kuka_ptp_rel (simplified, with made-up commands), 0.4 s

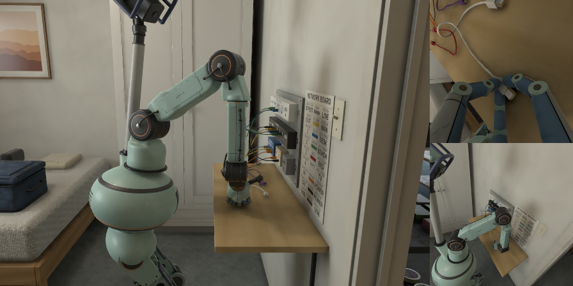R joints 43 44 128 73 49 1, 314 -101 822, 31 62 -72, -32 -65 -69, 10, tips 0 -10 144, 13 3 146, -15 5 146. Torso joints 285. Base. Camera -144 -1226 1344, 29 93 -23, 96 -30 1

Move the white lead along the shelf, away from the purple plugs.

PTP_REL {A1 0.04, A2 -0.50, A3 0.18, A4 -0.30, A5 0.10, A6 0.40}
GRIP(27.7)
SET_thumb({thumb_x 0.0, thumb_y -10.4, thumb_z 2.6})
SET_index({index_x 9.3, index_y 7.6, index_z 0.3})
SET_middle({middle_x -8.5, middle_y 6.2, middle_z 0.5})
